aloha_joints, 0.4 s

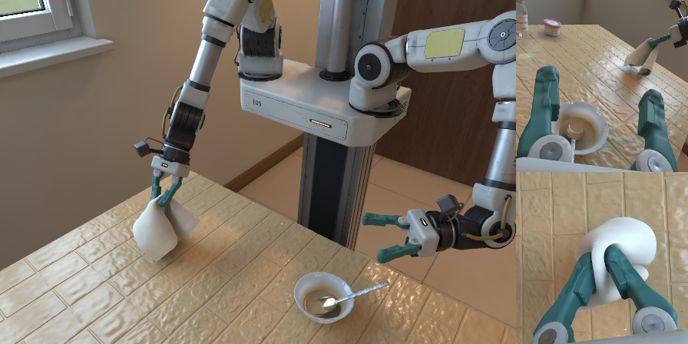R joints -32 43 -22 117 -26 -19 -141, 528 -88 889, 61 10 -78, 17 -99 0, 4. L joints 78 62 25 103 -121 -74 -152, 410 351 951, 67 -74 -7, -74 -67 5, 72. Torso joints 684. Camera 918 493 1403, -66 -52 -55, -62 78 0
[1.357, 1.082, 0.442, 1.796, -2.119, -1.296, -2.645, 1.00, -0.551, 0.757, -0.383, 2.035, -0.459, -0.324, -2.467, 0.05, 0.684]

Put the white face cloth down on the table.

[1.357, 1.082, 0.442, 1.796, -2.119, -1.296, -2.645, 1.00, -0.546, 0.858, -0.408, 2.032, -0.408, -0.407, -2.462, 0.00, 0.684]
